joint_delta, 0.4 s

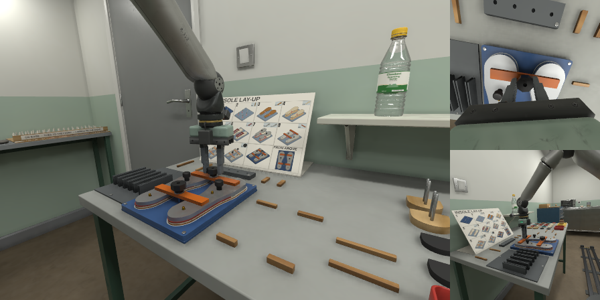R joints -27 49 -21 93 23 43 161, 592 121 45, 0 0 -100, 25 -97 0, 32. Torso joints 510. Base. Camera 169 -235 222, 78 58 -22, 59 -81 -3

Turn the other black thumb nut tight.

R499500500501500500500511 B500500500
